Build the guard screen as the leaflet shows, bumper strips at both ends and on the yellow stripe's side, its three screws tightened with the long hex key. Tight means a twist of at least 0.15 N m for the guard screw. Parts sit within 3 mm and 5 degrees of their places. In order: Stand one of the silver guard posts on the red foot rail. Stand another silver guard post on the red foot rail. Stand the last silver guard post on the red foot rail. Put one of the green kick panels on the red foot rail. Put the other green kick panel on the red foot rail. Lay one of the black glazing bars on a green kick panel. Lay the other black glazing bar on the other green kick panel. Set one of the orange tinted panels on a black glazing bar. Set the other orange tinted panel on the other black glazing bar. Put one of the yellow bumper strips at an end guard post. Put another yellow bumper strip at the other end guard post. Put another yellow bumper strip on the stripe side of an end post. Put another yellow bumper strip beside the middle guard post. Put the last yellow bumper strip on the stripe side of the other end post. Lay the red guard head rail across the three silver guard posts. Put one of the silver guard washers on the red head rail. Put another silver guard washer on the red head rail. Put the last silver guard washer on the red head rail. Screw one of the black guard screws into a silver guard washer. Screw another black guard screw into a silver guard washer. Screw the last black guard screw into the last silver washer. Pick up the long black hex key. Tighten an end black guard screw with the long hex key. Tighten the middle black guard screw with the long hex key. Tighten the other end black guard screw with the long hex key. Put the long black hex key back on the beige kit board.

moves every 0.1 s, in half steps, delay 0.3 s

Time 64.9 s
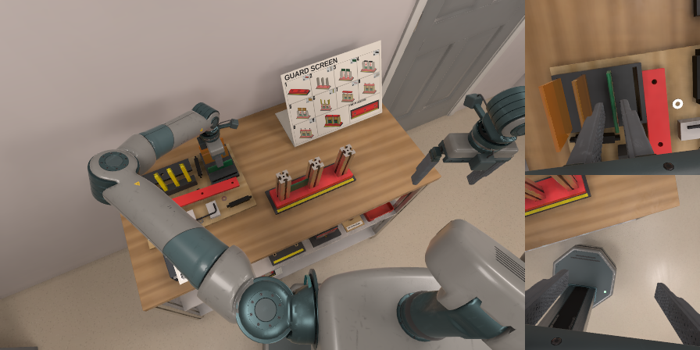C562 R603679336500600500600500499128e686630332 L446753395500600500540500408024e408651326

L500530498
L500518498
hold
hold
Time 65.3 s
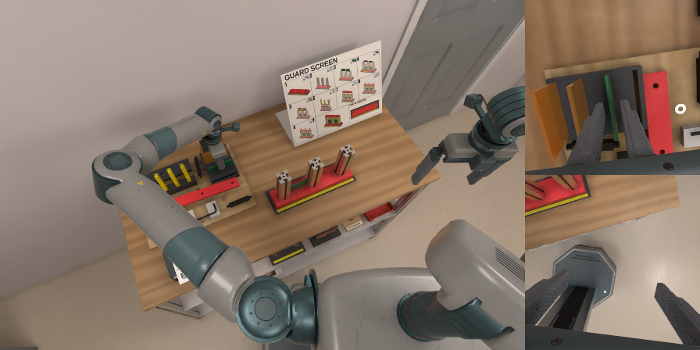C562 R603679336500600500600500499128e686630332 L447758395500600500540500409024e409654328

hold
L500498498502500500476
hold
L502498498500500500500
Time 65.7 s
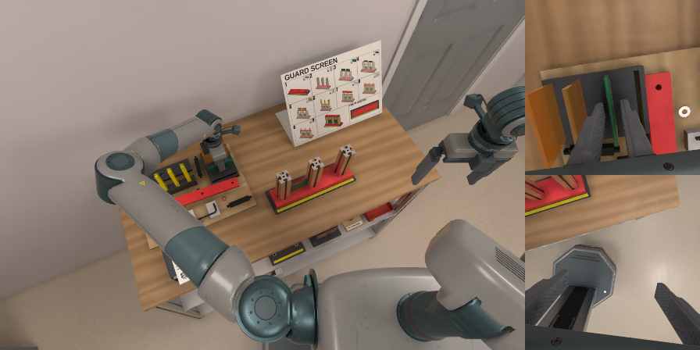C562 R603679336500600500600500499128e686630332 L447761395500600500540500408024e410655328

hold
L502490498
L502474496
L506446496
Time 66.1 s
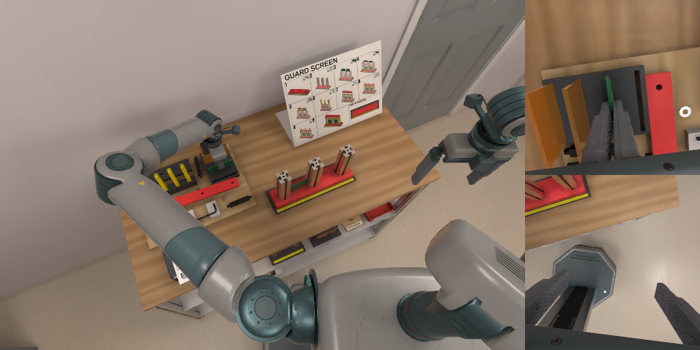C562 R603679336500600500600500499128e686630332 L447761395500600500540500408005e409655328

L518414496
L540398492e502452498
L568402490e516450514
L594420487e530454530
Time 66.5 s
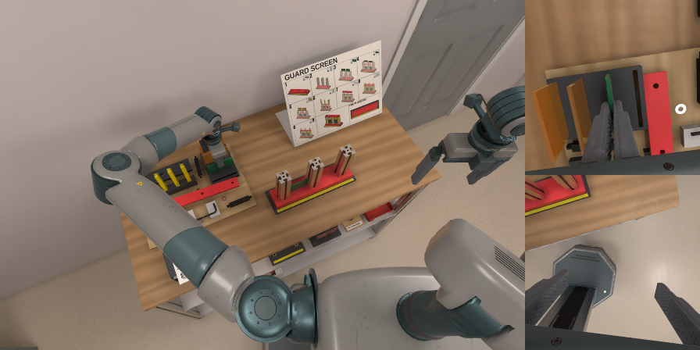C562 R603679336500600500600500499128e686630332 L448755395500600500540500408005e409653327

L612438485
L620448485
L622454485
L622456483e558468552
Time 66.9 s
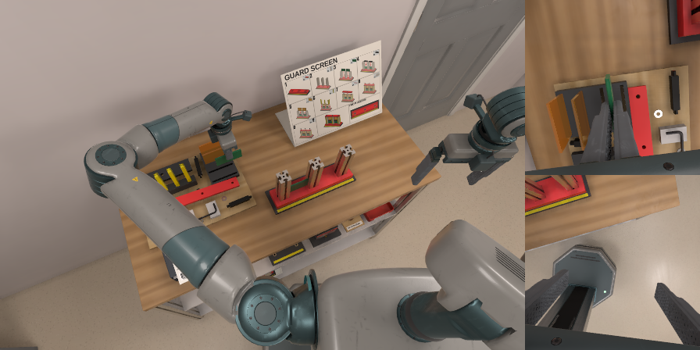C562 R603679336500600500600500499128e686630332 L460739393500600501540501409005e410645328

L622456481
L622454483
L622456483
L624454483
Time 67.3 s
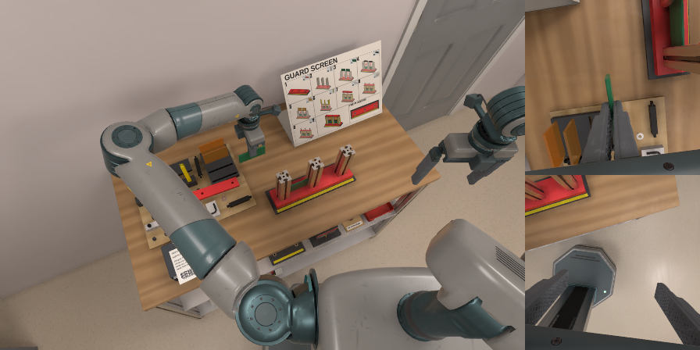C562 R603679336500600500600500499128e686630332 L482731391500600500540500409005e419639336

L622456483e584468549
L622454483e586466545
L622456483e592468543
L622456483e592472539
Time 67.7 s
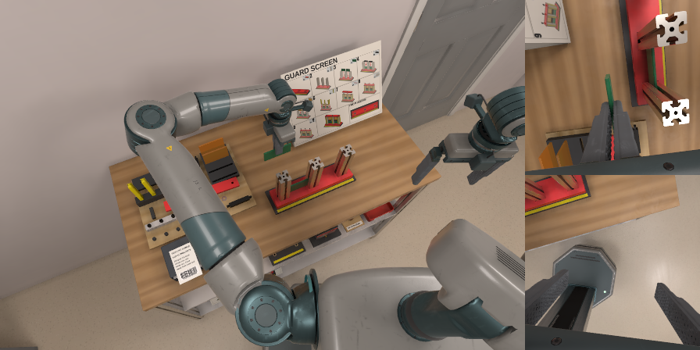C562 R604679336500600500600500499128e686630332 L504723388500600500540500408005e432634345

L622454483e596470535
L618462483
L614478485
L590502487
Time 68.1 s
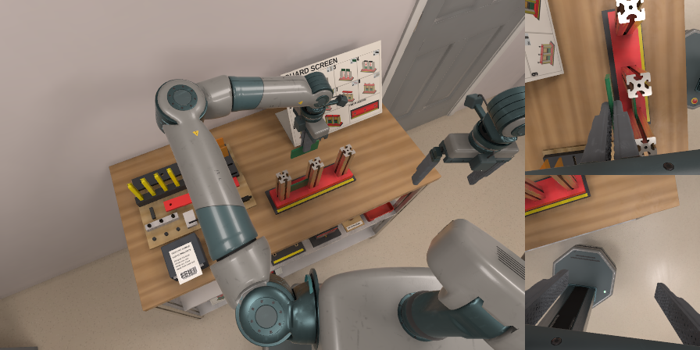C562 R604679336500600500600500499128e686630332 L526715385500600500540500409005e448627353

L554522492
L522526494
L504518496
hold
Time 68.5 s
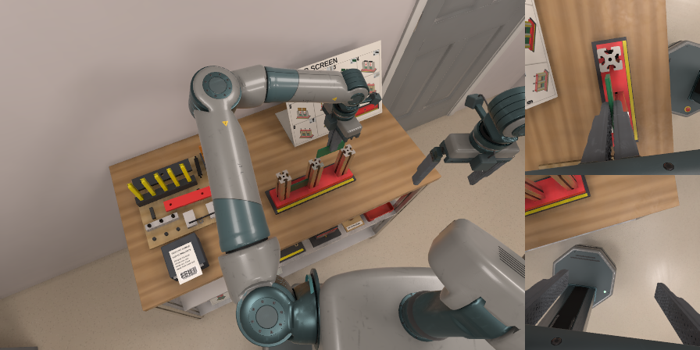C562 R604679336500600500600500499128e686630332 L546712383499600500540500408005e465624358

hold
L498498498
hold
hold
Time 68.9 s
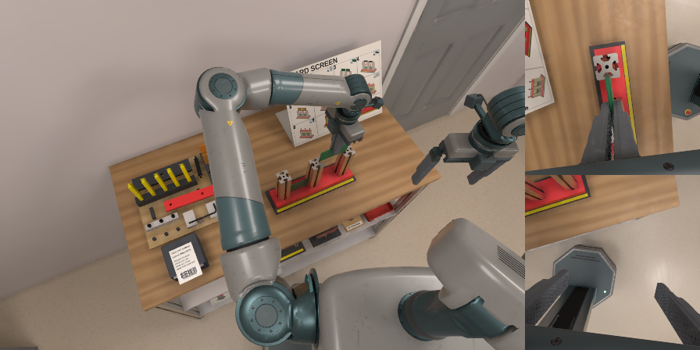C562 R604679336500600500600500499128e686630332 L547716383500600500540500408005e468626360

L496498498
L494498496
L494498496
hold
hold
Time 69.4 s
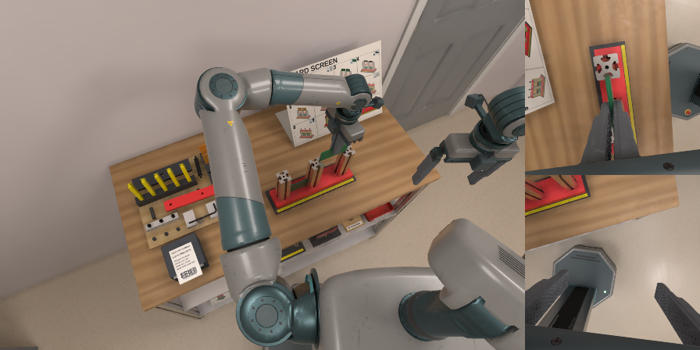C562 R604679336500600500600500499128e686630332 L547716383500600500540500408005e468626360

hold
L500504498
L502508500502500498500
L502512500
L500510498
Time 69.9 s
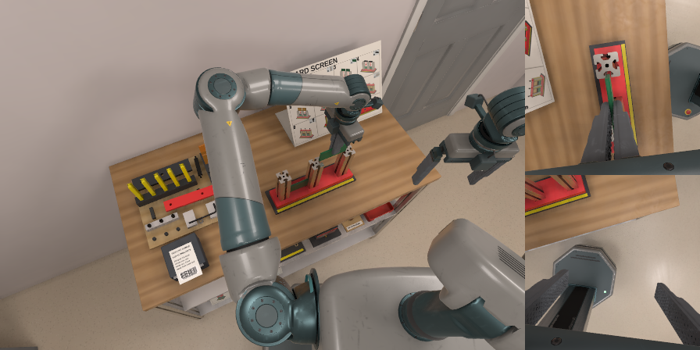C562 R604679336500600500600500499128e686630332 L547716383500600500540500408005e468626359

L498510498
L498508498
hold
hold
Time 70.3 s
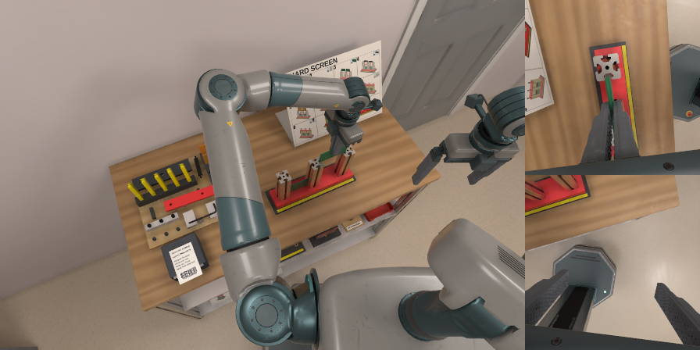C562 R604679336500600500600500499128e686630332 L547718383501600501540500409005e468627360

hold
L498512496
L498530496
L498558498e508532510
L498580498
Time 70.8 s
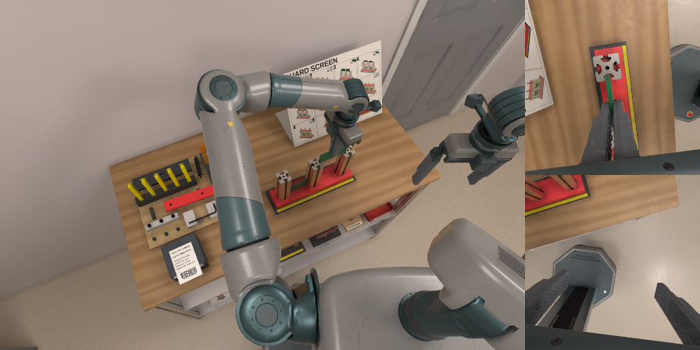C562 R604679336500600500600500499128e686630332 L547719383501600501540501409005e468628360

L498592498
L498596498
L498596498
L498592498
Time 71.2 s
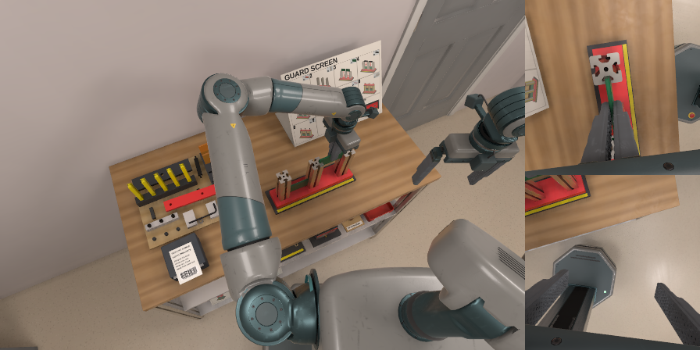C562 R604679336500600500600500499128e686630332 L547728383501600501540500408005e469633362

L498574498
L498552498
L498532498e508522504
L498518498e506510502
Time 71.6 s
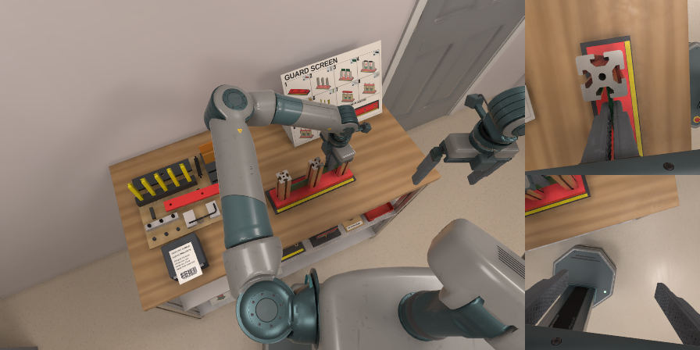C562 R604679336500600500600500499128e686630332 L547746383501600501540500408005e471644364

L498508498
hold
hold
hold
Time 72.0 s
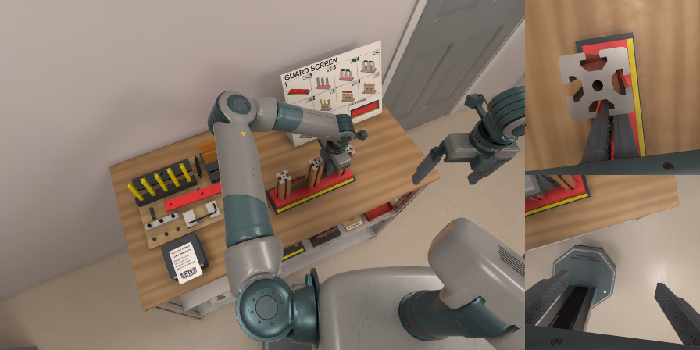C562 R604679336500600500600500499128e686630332 L547754383501600501540500408005e472649365

L498500498500500498519
hold
hold
hold
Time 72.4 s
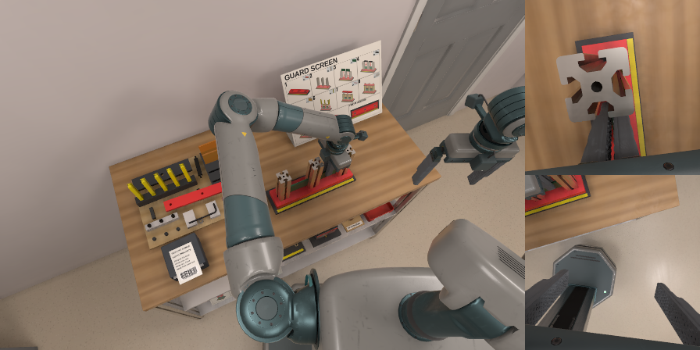C562 R604679336500600500600500499128e686630332 L547754383501600501540501408010e472649365

L498496496
L498482498
L498462498
L498430498
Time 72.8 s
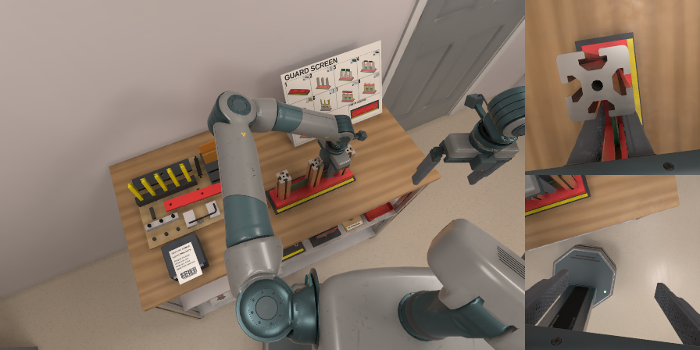C562 R604679336500600500600500499128e686630332 L547754383501600501540500408024e472649365

L500400498
L500380496
L496374496e490426484
L478378490e474428478
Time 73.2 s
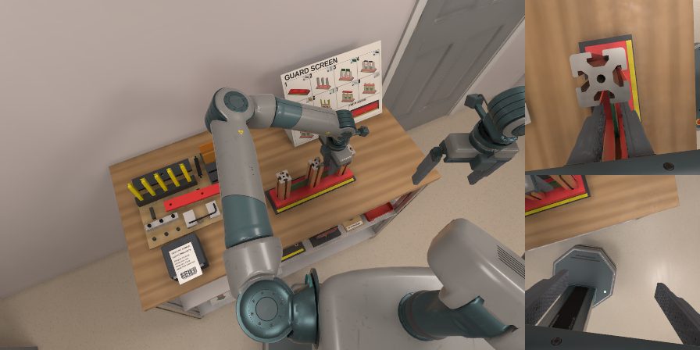C562 R604679336500600500600500499128e686630332 L547746383501600501540500409024e471646364

L456390486498500500503e454432470
L422424477e426456464
L396458469498502502500
L378488463
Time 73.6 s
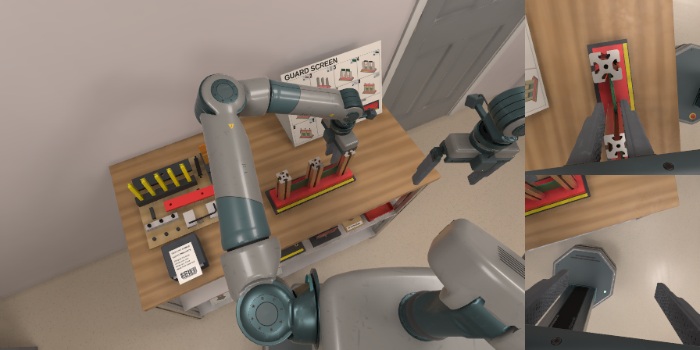C562 R604679336500600500600500499128e686630332 L545724382501600501540501408025e467632361

L374500463500502502500
L374508463500502500500
L376510463e392514437
L376510463498502502500e394512431
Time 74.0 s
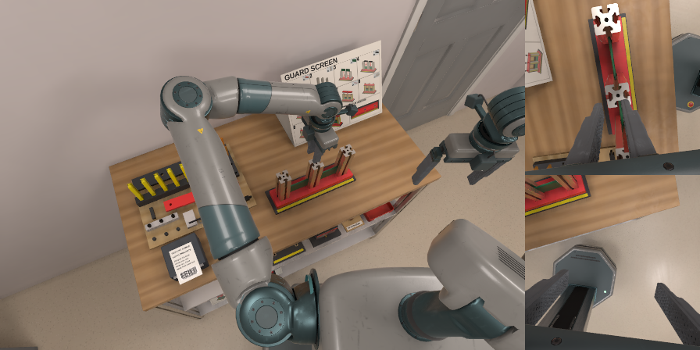C562 R604679336500600500600500499128e686630332 L527717377501600501540500408027e451626353

L376508463498502502500
L376508463498502502500
L376510463
L376512463500502502500e411528409
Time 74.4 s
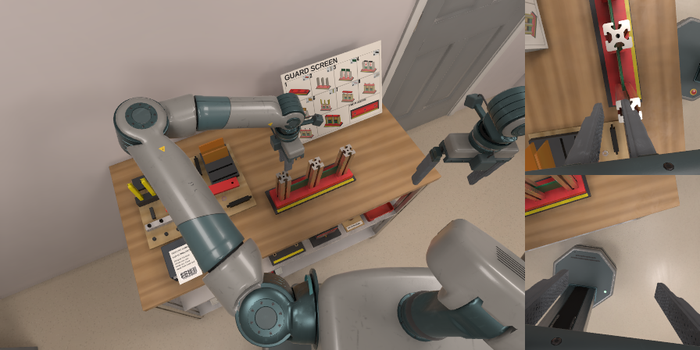C562 R604679336500600500600500499128e686630332 L504719371501600501538501408027e430628342

L378516463500504502500e419530407
L390536467e431538416
L406560471e446548432
L436592478e470550466
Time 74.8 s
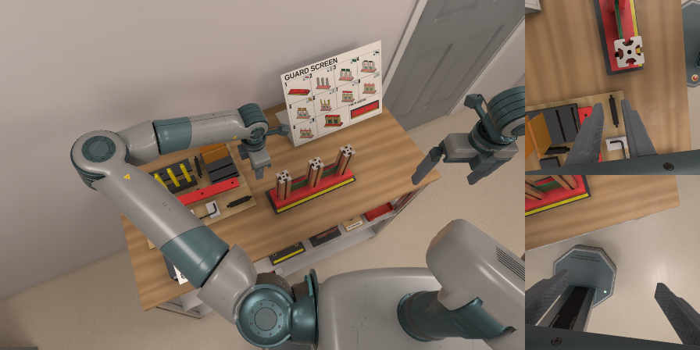C562 R603679336500600500600500499128e686630332 L482721365501600501537500407027e411633326

L466610488
L488620496
L498616498
L502592498e506554520
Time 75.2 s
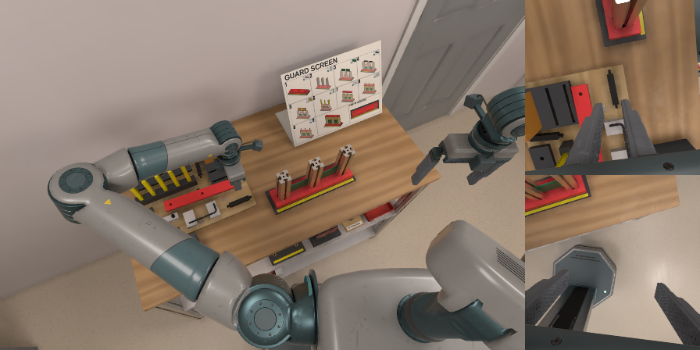C562 R603679336500600500600500499128e686630332 L466733360501600500536500407027e400641312

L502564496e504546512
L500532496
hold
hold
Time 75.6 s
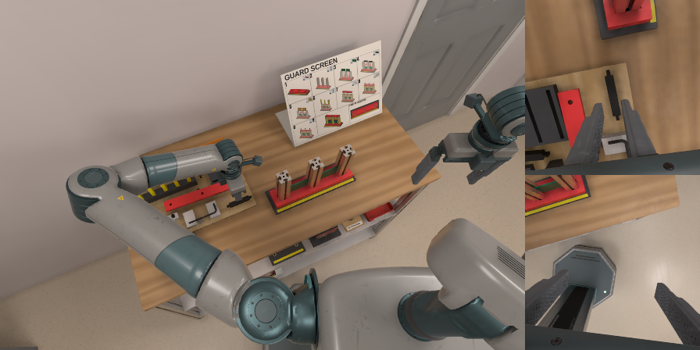C562 R604679336500600500600500499128e686630332 L465753360500600500536500407027e401650316

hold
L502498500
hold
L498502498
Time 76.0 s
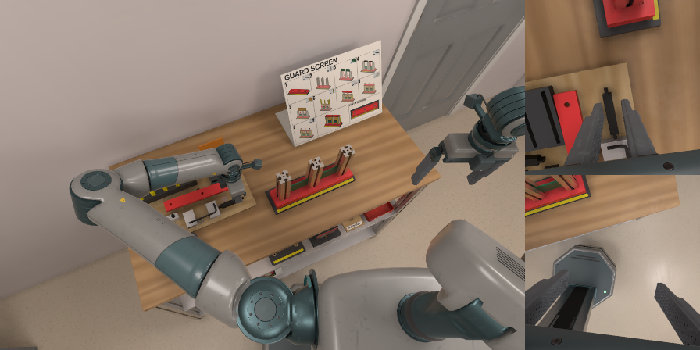C562 R603679336500600500600500499128e686630332 L465756360500600501536500407027e401654316

L492510496500498500500
L482524496
L472542496500494500500
L474550498
L482546498
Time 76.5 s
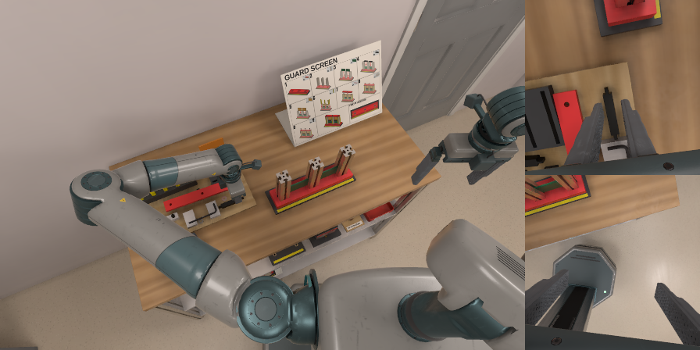C562 R603679336500600500600500499128e686630332 L464757360500600500537500407027e401654315

L492534498
L500520498
L502510498
hold
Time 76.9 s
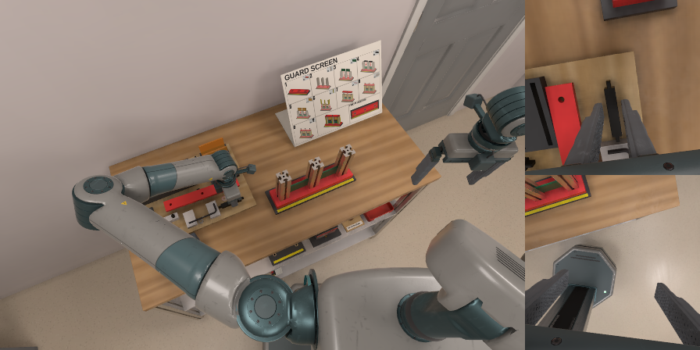C562 R603679336500600500600500499128e686630332 L460766360500600500539500408027e400658314

hold
hold
L500498498500500500473
hold
